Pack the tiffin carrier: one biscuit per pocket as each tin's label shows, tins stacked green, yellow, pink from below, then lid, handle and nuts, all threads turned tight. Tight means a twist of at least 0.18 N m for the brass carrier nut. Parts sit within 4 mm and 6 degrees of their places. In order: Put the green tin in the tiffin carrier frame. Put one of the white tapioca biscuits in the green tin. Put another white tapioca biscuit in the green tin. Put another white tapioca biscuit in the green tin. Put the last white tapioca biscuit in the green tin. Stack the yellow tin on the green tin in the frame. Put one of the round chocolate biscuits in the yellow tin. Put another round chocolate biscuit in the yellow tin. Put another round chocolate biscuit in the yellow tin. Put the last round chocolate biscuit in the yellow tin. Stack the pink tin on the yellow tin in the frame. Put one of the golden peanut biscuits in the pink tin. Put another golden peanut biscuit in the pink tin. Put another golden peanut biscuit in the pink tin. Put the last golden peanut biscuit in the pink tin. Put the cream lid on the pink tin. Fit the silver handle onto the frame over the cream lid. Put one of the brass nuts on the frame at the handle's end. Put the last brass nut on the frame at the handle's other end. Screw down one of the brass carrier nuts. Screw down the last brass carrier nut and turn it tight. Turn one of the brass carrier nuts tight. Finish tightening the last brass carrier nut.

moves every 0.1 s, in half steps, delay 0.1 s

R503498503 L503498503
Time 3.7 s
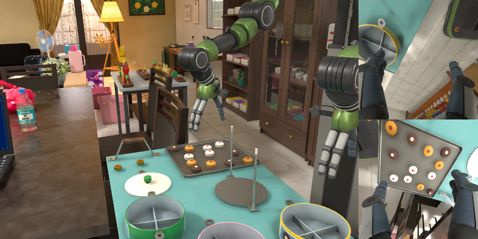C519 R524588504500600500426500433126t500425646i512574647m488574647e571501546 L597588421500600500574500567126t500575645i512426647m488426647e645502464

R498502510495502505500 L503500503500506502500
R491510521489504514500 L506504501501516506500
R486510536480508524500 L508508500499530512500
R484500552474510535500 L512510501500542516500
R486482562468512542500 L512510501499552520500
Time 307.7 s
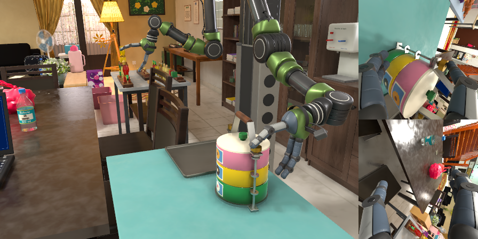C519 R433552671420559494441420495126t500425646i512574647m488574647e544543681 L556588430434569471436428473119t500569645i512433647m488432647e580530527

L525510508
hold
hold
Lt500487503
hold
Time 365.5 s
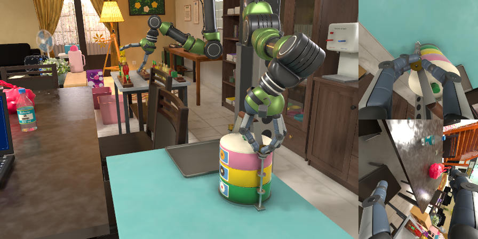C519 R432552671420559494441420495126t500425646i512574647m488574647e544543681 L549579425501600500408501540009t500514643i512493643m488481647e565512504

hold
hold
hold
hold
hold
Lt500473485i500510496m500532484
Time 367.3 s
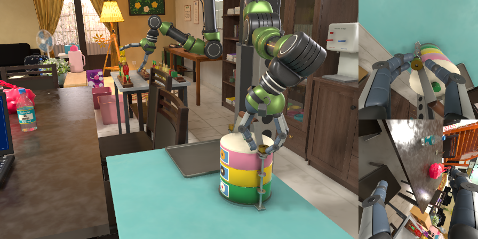C519 R433552671420559494441420495126t500425646i512574647m488574647e544543681 L550578425500600500409500541031t500524645i512477646m488475647e565512503

hold
L501498504
hold
Lt500501500
hold
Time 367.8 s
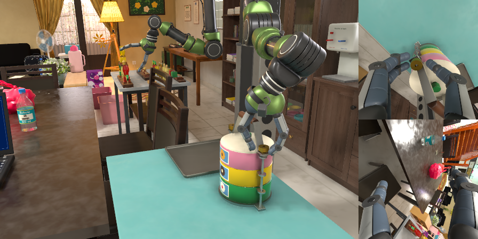C519 R433552671420559494441420495126t500425646i512574647m488574647e544543681 L549578425500600500409500541032t500525645i512476646m488475647e565512504

hold
hold
hold
hold
hold
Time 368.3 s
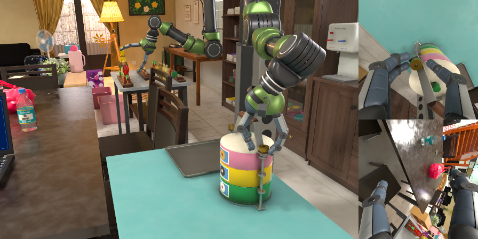C519 R433552671420559494441420495126t500425646i512574647m488574647e544543681 L549578425500600500409500541033t500526645i512476646m488475647e565512504

hold
hold
hold
hold
hold
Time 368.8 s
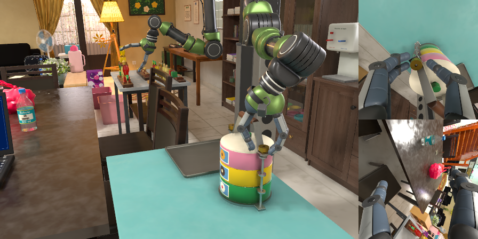C519 R433552671420559494441420495126t500425646i512574647m488574647e544543681 L549578425500600500409500541033t500526645i512476646m488475647e565512504

hold
hold
hold
L502478502
L502460502
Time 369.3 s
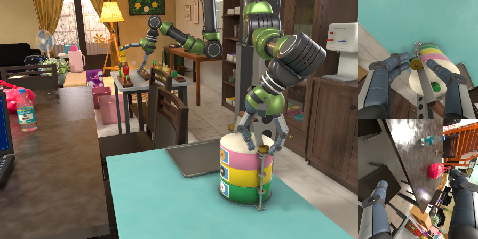C519 R433552671420559494441420495126t500425646i512574647m488574647e544543681 L549578425500600500409500541033t500526645i512476646m488475647e565512504

L501442506500490500500
L499438514500480500500
L493436529500466500500
L490440543500458502500
L488444555500452502500
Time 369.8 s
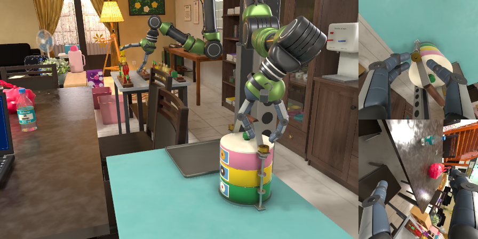C519 R433552671420559494441420495126t500425646i512574647m488574647e544543681 L549568427501600500405501531033t500526645i512476646m488475647e565518509

L486452560500450502500
L486460562500448500500
L484466562500448500500
L483474564502448500500
L483480564502448502500
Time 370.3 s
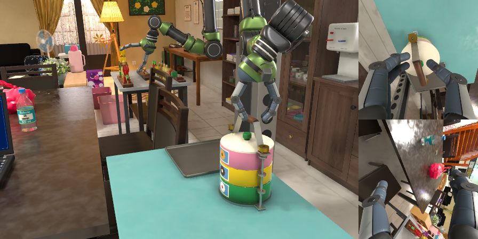C519 R433552671420559494441420495126t500425646i512574647m488574647e544543681 L546560436500600500400500501033t500526645i512476646m488475647e564526520

L485488566500448502500
L485496564500448500500
L485504564500448500500
L486510562500448500500
L486518562500448500500
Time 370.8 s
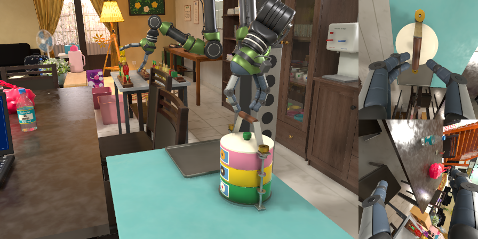C519 R433552671420559494441420495126t500425646i512574647m488574647e544543681 L543559449500600500407500464033t500526645i512476646m488475647e563536537

L486524562500448500500
L486530562500448500500
L486536560500448500500
L487544557500448500500
L488552551500452500500
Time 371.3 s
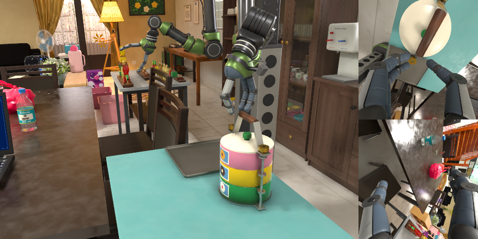C519 R432552671420559494441420495126t500425646i512574647m488574647e544543681 L539564460500600500425500434033t500526645i512476646m488475647e562541553

L492550537498460500500
L496544526498470500500
L499528514498480500500
hold
L501506504
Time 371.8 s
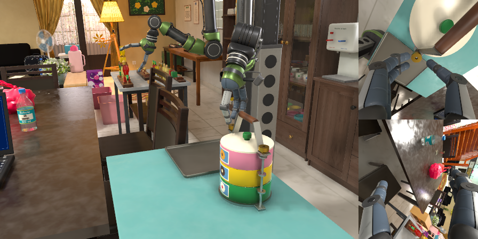C519 R432552671420559494441420495126t500425646i512574647m488574647e544543681 L538573466500600500442500419033t500526645i512476646m488475647e563543562

hold
hold
hold
hold
hold
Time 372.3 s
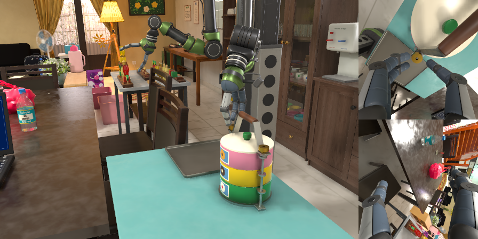C519 R432552671420559494441420495126t500425646i512574647m488574647e544543681 L538573466500600500443500418033t500526645i512476646m488475647e563543562

hold
hold
hold
L502500500
L503508503
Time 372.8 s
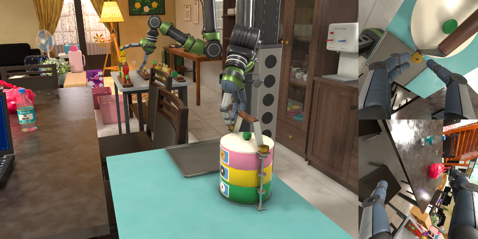C519 R432552671420559494441420495126t500425646i512574647m488574647e544543681 L538573466501600500443500418033t500526645i512476646m488475647e563543562

L505518503500500502500
L505526505
L505528503
L503520503
hold
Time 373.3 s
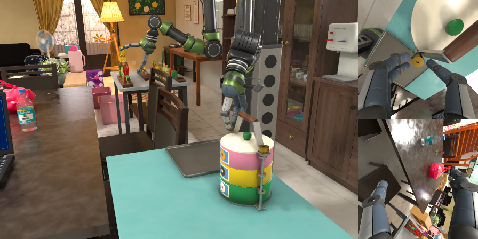C519 R432552671420559494441420495126t500425646i512574647m488574647e544543681 L538578467500600500443500418033t500526645i512476646m488475647e563543564

L502504502500500500500
L502500502
hold
hold
hold
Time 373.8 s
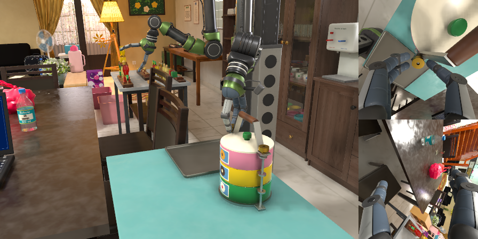C519 R432552671420559494441420495126t500425646i512574647m488574647e544543681 L538578467500600500443500418033t500526645i512476646m488475647e563543564

hold
hold
hold
hold
Lm500502499
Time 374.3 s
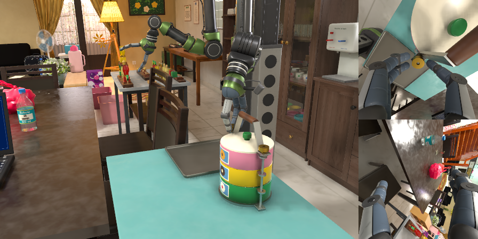C519 R432552671420559494441420495126t500425646i512574647m488574647e544543681 L538578467500600500443500418033t500526645i512476646m488475647e563543564

Lt500496500i500504500m500506499
hold
Lt500496500i500505500m500505500
Lt500496500i500504500m500504500
Lt500496500i500504500m500504500
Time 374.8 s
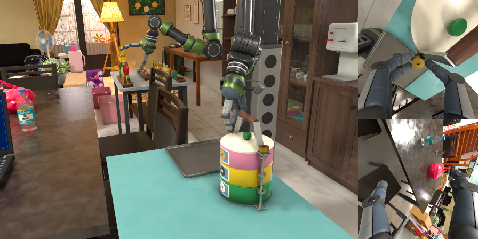C519 R432552671420559494441420495126t500425646i512574647m488574647e544543681 L538578467500600500443500418024t500521645i512480646m488481646e563543564

Lt500496500i500504500m500504500
Lt500501500i500504500m500504500
Li500504500m500499500
Li500505500m500499500
Lt500499500i500501500m500502500
Lt500486495i500509496m500511496
Lt500480492i500513494m500516494
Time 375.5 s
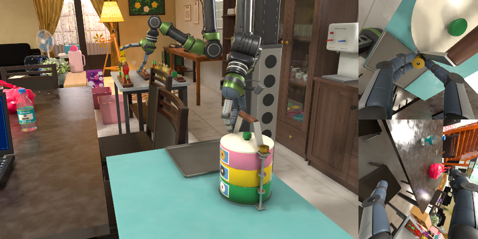C519 R432552671420559494441420495126t500425646i512574647m488574647e544543681 L538578467500600500443500418018t500520645i512486647m488484647e563543564

Lt500484493i500512495m500513495
Lt500482492i500514494m500515494
L502498502500524500500t500479491i500516493m500517493
L502498502500564500500t500479490m500518492
L502498502500576500500i500517492
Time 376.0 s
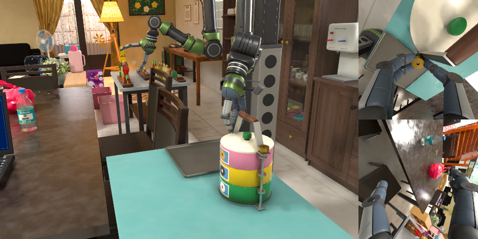C519 R432552671420559494441420495126t500425646i512574647m488574647e544543681 L538578467500600500439500421014t500517644i512487646m488486646e563543564

L502498500500560502500t500475488i500519491m500520491
Lt500473486i500522490m500522490
Lt500471485i500523489m500524489
hold
hold
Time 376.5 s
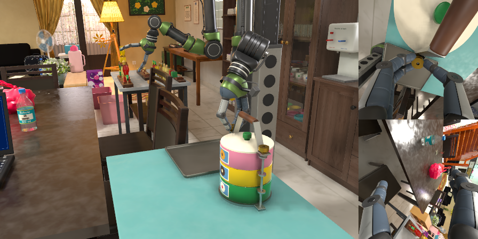C519 R432552671420559494441420495126t500425646i512574647m488574647e544543681 L538578467500600500418500443013t500517644i512487646m488486646e563542560

hold
L502498502500538500500
L502498502500570500500
L502498502500570500500
L502498502500548502500
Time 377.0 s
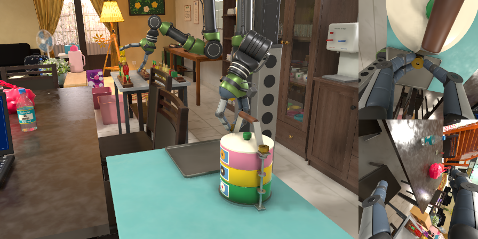C519 R432552671420559494441420495126t500425646i512574647m488574647e544543681 L538578467500600501406501465013t500517644i512487646m488486646e563542556

hold
hold
hold
hold
Lt500478489i500518492m500518492
L502496502500494500500t500492497i500506498m500506498
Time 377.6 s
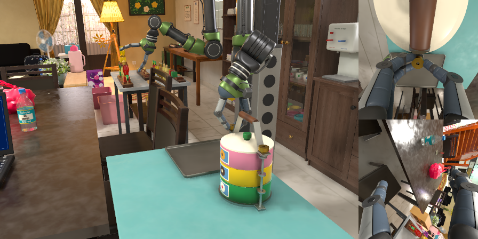C519 R432552671420559494441420495126t500425646i512574647m488574647e544543681 L538578467500600500403500474013t500517644i512487646m488486646e563542555

L502496502500462500500t500501500i500499500m500499500
L502498502500424500500t500502500i500498500m500498500
L503498503500392500500t500503500i500497500m500497500
L502498502498382500500t500503500i500496500m500497500
L502496502498410502500t500505500i500492500m500494500
